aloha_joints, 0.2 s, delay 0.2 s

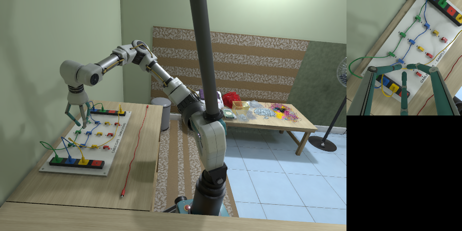R joints 151 37 -120 104 115 -91 -116, 642 -216 154, 2 -20 -98, -99 13 -5, 16, tips 0 -14 199, 12 7 200, -12 7 200. Torso joints 141. Base. Camera 466 718 732, -25 -83 -49, -97 24 8
[2.640, 0.647, -2.088, 1.818, 2.016, -1.585, -2.029, 0.09, 0.000, -0.014, 0.199, 0.012, 0.007, 0.200, -0.012, 0.007, 0.200, 0.141, 0.000, 0.000, 0.000]

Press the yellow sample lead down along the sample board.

[2.589, 0.834, -2.114, 1.780, 2.023, -1.492, -2.082, 0.09, 0.000, -0.015, 0.199, 0.012, 0.007, 0.200, -0.012, 0.007, 0.200, 0.141, 0.000, 0.000, 0.000]
